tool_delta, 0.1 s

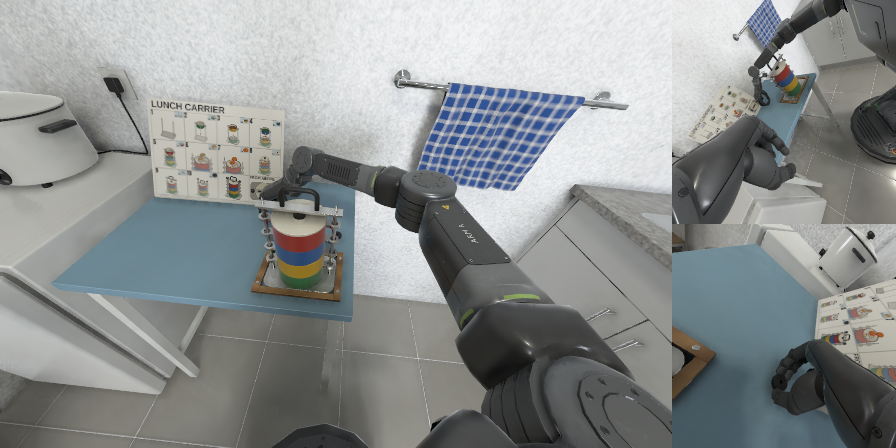R -152 465 531, -1 100 0, -100 -1 8, 20, tips 15 30 125, 23 66 125, 6 64 125, -10 40 63, -21 39 57. L -456 180 16, 1 100 0, -70 1 -72, 5, tips 15 -32 124, 15 -62 126, 6 -43 74, -10 -40 66, -22 -39 59. Base. Head -31 35. Camera 1282, 5 67 74, 100 -8 0

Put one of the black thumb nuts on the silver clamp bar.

R500500500500500500485t501513496i499495499m500494498r500500497l500501498 L500500500500500500501t500500500i500500500m500500500r500500501l500501500 B500500500
